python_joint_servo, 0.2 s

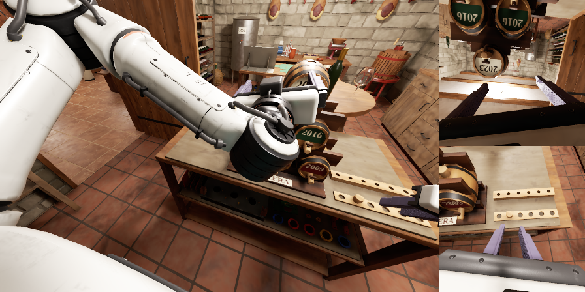R joints 110 79 -119 118 66 -58 59, 502 -378 146, 51 -1 -86, -19 -98 -10, 38. L joints 118 15 -107 124 24 -100 -53, 541 22 432, 100 -1 -2, 1 97 -24, 128. Torso joints 399. Base. Head 20 42. Camera 148 29 554, 70 25 -67, 34 -94 0
right.servo_j([1.914, 1.379, -2.070, 2.061, 1.153, -1.004, 1.038])
right.gripper.move(0.038)
left.servo_j([2.067, 0.264, -1.866, 2.170, 0.420, -1.738, -0.933])
left.gripper.move(0.128)
torso.move(0.399)
base.move(0.000, 0.000, 0.000)
head.move(0.349, 0.734)

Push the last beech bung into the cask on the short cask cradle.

right.servo_j([1.787, 1.294, -2.136, 1.981, 0.807, -0.749, 1.152])
left.servo_j([2.028, 0.496, -1.686, 2.327, 0.664, -1.705, -0.856])
